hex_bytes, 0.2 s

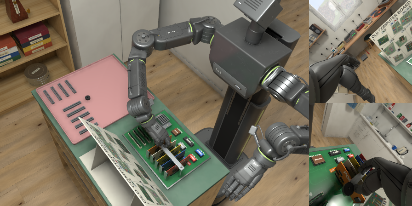R 69 1091 678, 0 100 0, 84 0 -54, 36, tips 10 20 104, 20 69 105, 5 68 105, -8 33 56, -18 32 50. L 289 862 394, 0 100 0, 79 0 61, 81, tips 13 10 103, 18 -89 104, 3 -90 105, -11 -90 102, -24 -88 86. Base. Camera 1202, 3 78 63, 100 -4 0

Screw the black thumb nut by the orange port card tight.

85C7B18008008008006868017C97FF800800800800800800800800800800800800800800800800800800000800800800800800800800800800800800800800800800800800800
